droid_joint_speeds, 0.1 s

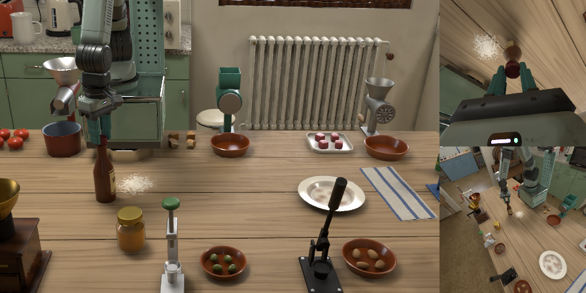R joints -17 20 -18 139 16 23 110, 313 -27 203, 0 0 -100, 82 -57 0, 31. Camera 1528 221 792, -89 6 -45, 5 100 3

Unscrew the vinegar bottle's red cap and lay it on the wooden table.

[-0.01, 0.00, -0.01, 0.00, 0.01, 0.00, -0.01, 1.00]
